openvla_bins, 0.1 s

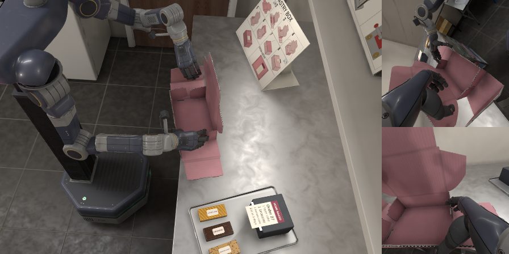R -7 18 1269, 4 -19 98, 99 11 -2, 96, tips 15 -17 120, 26 109 122, 2 117 120, -12 107 121, -28 105 102. L 0 -232 1296, 39 35 85, -3 -92 39, 46, tips 15 -16 124, 21 -77 125, 4 -77 125, -13 -77 122, -28 -80 109. Base. Camera 1130, 2 -55 -83

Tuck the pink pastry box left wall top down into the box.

128 128 128 128 128 128 255 128 128 128 128 128 128 128 128 128 128 128 128 128 128 128 125 123 129 113 115 114 121 128 128 128 128 128 128 128 128 128 128 128 128 128 128 128 128 128 128
